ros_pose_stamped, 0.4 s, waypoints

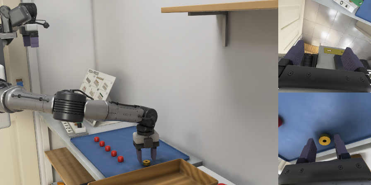R 476 -591 38, 0 0 -100, 92 -39 0, 46. L 309 140 468, 0 0 -100, 0 -100 0, 94. Base. Camera -292 -1592 596, 58 78 -22, 80 -60 -3
right_pose: {position: {x: 0.4760, y: -0.5909, z: 0.0382}, orientation: {x: -0.835, y: -0.551, z: 0.000, w: 0.000}}
right_gripper: {position: 0.0459}
left_pose: {position: {x: 0.3092, y: 0.1402, z: 0.4683}, orientation: {x: 1.000, y: 0.000, z: 0.000, w: 0.000}}
left_gripper: {position: 0.0940}
base: {forward: 0.0000, left: 0.0000, turn_left: 0.000}

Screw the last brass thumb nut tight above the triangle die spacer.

right_pose: {position: {x: 0.4755, y: -0.5907, z: 0.0220}, orientation: {x: -0.835, y: -0.551, z: 0.000, w: 0.000}}
left_pose: {position: {x: 0.3092, y: 0.1403, z: 0.4683}, orientation: {x: 1.000, y: 0.000, z: 0.000, w: 0.000}}
